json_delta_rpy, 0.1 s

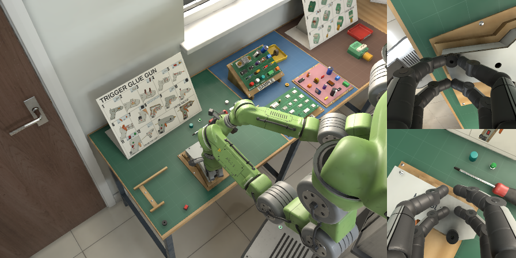R 575 -58 818, 52 13 -85, 25 -97 1, 6, tips 18 -11 147, 18 10 146, -18 11 147, -18 -11 146. L 458 82 812, -4 -6 -100, 81 -59 0, 14, tips 18 15 146, 18 -15 147, -18 -7 143, -18 6 143. Base. Camera 122 643 2009, 36 -46 -81, -80 -61 0

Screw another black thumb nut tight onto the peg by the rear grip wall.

{"left": {"position": {"x": 1.6, "y": -0.6, "z": 0.0}, "rotation": {"roll": 0.0, "pitch": 0.0, "yaw": 6.2}, "grip": 0.00, "thumb": {"thumb_x": 0.0, "thumb_y": 3.5, "thumb_z": 1.0}, "index": {"index_x": 0.0, "index_y": -6.0, "index_z": 2.0}, "middle": {"middle_x": 0.0, "middle_y": -2.0, "middle_z": 0.6}, "ring": {"ring_x": 0.0, "ring_y": 1.5, "ring_z": 0.5}}}
